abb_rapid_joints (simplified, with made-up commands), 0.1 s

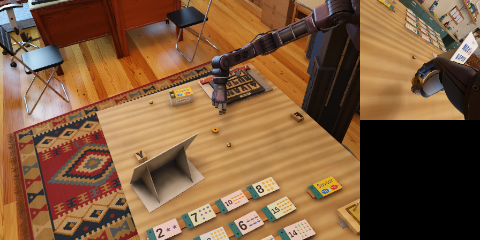R joints -21 51 50 70 75 -70 -49, 285 -611 80, 0 0 -100, 100 -1 0, 21, tips 13 22 104, 20 56 106, 6 56 105, -8 35 47, -19 35 43. Torso joints 773. Base. Camera 1300 -618 1005, -71 -13 -70, -11 99 -7
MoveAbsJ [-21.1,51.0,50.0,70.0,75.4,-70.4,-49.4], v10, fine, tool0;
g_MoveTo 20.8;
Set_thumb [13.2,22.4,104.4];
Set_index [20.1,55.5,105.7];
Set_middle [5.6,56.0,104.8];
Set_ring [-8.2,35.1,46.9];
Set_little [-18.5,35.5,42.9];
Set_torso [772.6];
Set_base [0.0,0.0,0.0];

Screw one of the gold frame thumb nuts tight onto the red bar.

MoveAbsJ [-21.2,51.0,50.2,69.8,75.5,-70.4,-49.6], v10, fine, tool0;
g_MoveTo 6.1;
Set_thumb [14.6,34.5,101.3];
Set_index [19.2,48.8,103.8];
Set_middle [5.5,50.9,103.2];
Set_ring [-8.2,35.2,46.7];
Set_little [-18.3,35.5,43.0];
Set_base [-2.8,-1.7,-0.3];
